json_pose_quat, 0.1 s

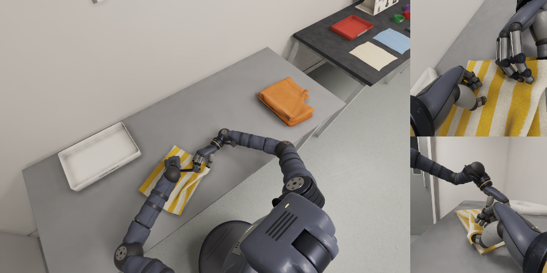R 461 -137 831, -37 71 -59, 44 70 56, 26, tips 15 27 124, 21 67 125, 4 67 125, -13 68 122, -28 70 110. L 558 -56 820, 1 0 -100, -80 60 -1, 26, tips 15 -27 125, 20 -67 125, 4 -67 125, -13 -67 122, -28 -69 109. Base. Camera 177 139 1817, 36 -37 -86, -72 -69 0
{"right": {"position": [0.461, -0.137, 0.831], "rotation": [0.269, -0.140, -0.881, -0.363], "gripper": 0.026, "thumb": [0.015, 0.027, 0.124], "index": [0.021, 0.067, 0.125], "middle": [0.004, 0.067, 0.125], "ring": [-0.013, 0.068, 0.122], "little": [-0.028, 0.070, 0.110]}, "left": {"position": [0.558, -0.056, 0.820], "rotation": [0.002, -0.450, 0.893, -0.003], "gripper": 0.026, "thumb": [0.015, -0.027, 0.125], "index": [0.020, -0.067, 0.125], "middle": [0.004, -0.067, 0.125], "ring": [-0.013, -0.067, 0.122], "little": [-0.028, -0.069, 0.109]}, "base": [0.000, 0.000, 0.000]}

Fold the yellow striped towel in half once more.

{"right": {"rotation": [0.269, -0.140, -0.881, -0.362], "gripper": 0.018, "thumb": [0.015, 0.030, 0.125], "index": [0.021, 0.062, 0.125], "middle": [0.004, 0.062, 0.125], "ring": [-0.013, 0.063, 0.122], "little": [-0.028, 0.065, 0.110]}, "left": {"position": [0.559, -0.056, 0.817], "rotation": [0.001, -0.450, 0.893, -0.002], "thumb": [0.015, -0.026, 0.124], "index": [0.021, -0.068, 0.125], "middle": [0.005, -0.068, 0.125]}}
